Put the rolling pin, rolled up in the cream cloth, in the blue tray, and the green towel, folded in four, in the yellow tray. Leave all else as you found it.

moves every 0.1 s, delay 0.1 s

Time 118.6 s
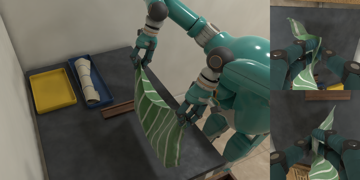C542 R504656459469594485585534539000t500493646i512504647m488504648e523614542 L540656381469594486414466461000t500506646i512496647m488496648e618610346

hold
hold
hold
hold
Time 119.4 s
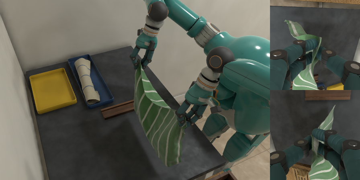C542 R504656459469594485585534539000t500493646i512504647m488504648e523614542 L540656381469594486414466461000t500506646i512496647m488496648e618610346

hold
hold
hold
hold
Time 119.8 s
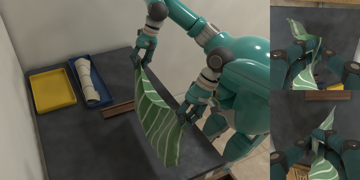C542 R504656459469594485585534539000t500493646i512504647m488504648e523614542 L540656381469594486414466461000t500506646i512496647m488496648e618610346

hold
hold
hold
hold
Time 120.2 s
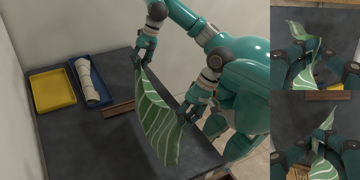C542 R504656459469594485585534539000t500493646i512504647m488504648e523614542 L540656382469594486414466461000t500506646i512496647m488496648e618610346

hold
hold
hold
R499500503 L501501497
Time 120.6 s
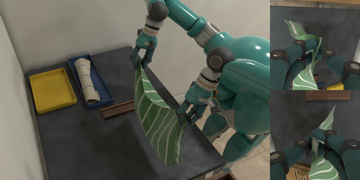C542 R504656459469594485585534539000t500493646i512504647m488504648e523614542 L540656381469594486414466461000t500506646i512496647m488496648e618610346

R498501506 L502502495
R497501507 L503502494
R497501507 L502502494
hold
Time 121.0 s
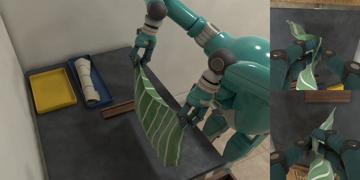C542 R503657461469594485585534539000t500493646i512504647m488504648e523615543 L541657379469594486414466461000t500506646i512496647m488496648e619611345

hold
L501500500500499500500
R500500501
hold
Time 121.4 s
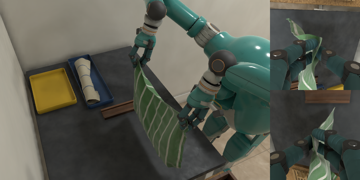C542 R503657462469594485585534540000t500493646i512504647m488504648e524615544 L541657379469594485415466461000t500506646i512496647m488496648e619611345

hold
hold
hold
hold
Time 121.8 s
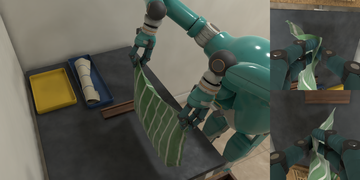C542 R503657462469594485585534539000t500493646i512504647m488504648e524615545 L541657379469594485415466461000t500506646i512496647m488496648e619611345

hold
hold
hold
hold
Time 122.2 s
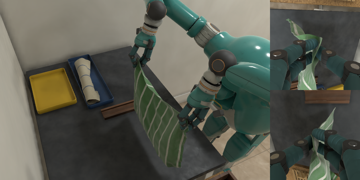C542 R503657462469594485585534539000t500493646i512504647m488504648e524615545 L541657379469594485415466461000t500506646i512496647m488496648e619611345

R489515495 L489514495
R478529490 L477528490501500499500
R472536488501500499500e489510488 L472536488
R472534488501500499500 L472535488501500499500
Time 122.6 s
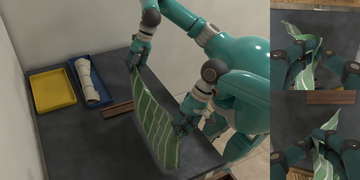C542 R499663460470594486585534539000t500493646i512504647m488504648e521618543 L537663377470594486415467460000t500506646i512496647m488496648e616613344

R472533488501500499500 L472533487
R470533487501500498500 L470532486501500499500
R467532485 L467532486501500498500
R466532485500500498500 L465532485501500498500e473513507
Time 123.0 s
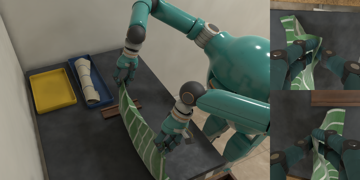C542 R486678454472595487586531540000t500493646i512504647m488504648e516623536 L524678371471595487414469460000t500506646i512496647m488496648e607619344

R467532485501500498500e489515475 L465532485501500498500
R467532485501500498500e490516474 L466531485501500498500
R466531484e490519473 L466531485
R466531485501500499500 L467531485500500499500
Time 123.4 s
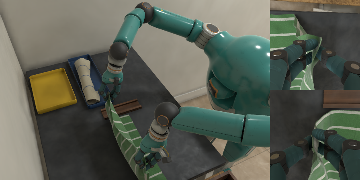C542 R469693447476596489588527540000t500493646i512504647m488504648e511630525 L507693364476596489413473459000t500506646i512496647m488496648e594625348

R470528487500500500500 L470528487500500500500
R477523489 L476523489
R494515498499500503500 L494515497499500503500
R513507506499500504500 L513507506498500504500
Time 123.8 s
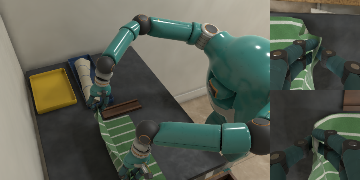C542 R458705441476597489588526540000t500493646i512504647m488504648e508639514 L496705358476597489412474460000t500506646i512496647m488496648e583635353

R528504513498500503500e503489527 L528504512498500504500
R536506516498500503500 L536506516498500503500
R538511517498500504500 L538512517498500503500
R537515516498500504500 L536515516498500504500e522493488
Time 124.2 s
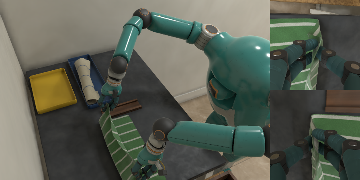C542 R470708447471595487586532540000t500493646i512504647m488504648e509637523 L508708364471595486414468461000t500506646i512496647m488496648e591633347

R533520514498500504500 L533521514498500505500e517498490
R528519511497500504500 L527519512499500505500e514502491
R517512507498500503500 L516513507e507503495
L505506503500500500500
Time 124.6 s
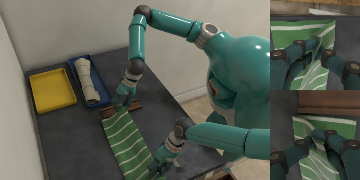C542 R482715452465592483584539538000t500493646i512504647m488504648e510636533 L520714369464592484416461462000t500506646i512496647m488496648e599631342

R499499500
L500500500
hold
hold
hold
